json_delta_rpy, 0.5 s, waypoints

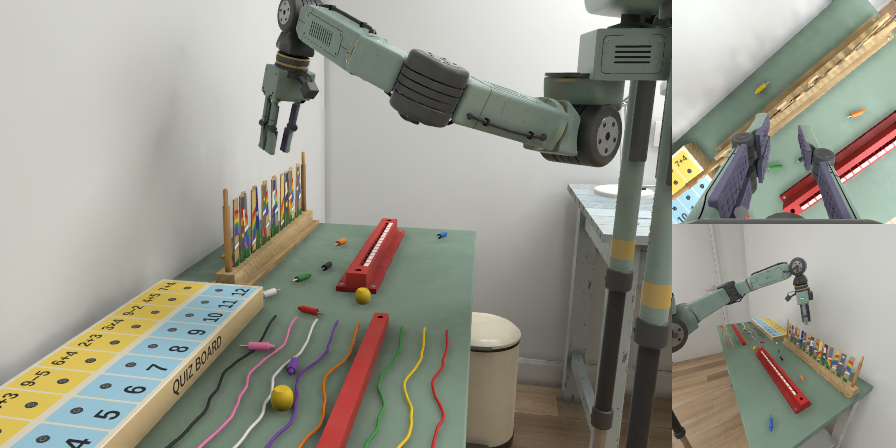R 789 0 999, 24 -9 -97, -64 -77 -8, 30. Base. Camera 395 1236 1145, 21 -95 -23, -98 -22 0

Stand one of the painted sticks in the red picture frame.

{"arm": {"position": {"x": 17.9, "y": 36.3, "z": -19.9}, "rotation": {"roll": 5.1, "pitch": 8.9, "yaw": -33.1}}}
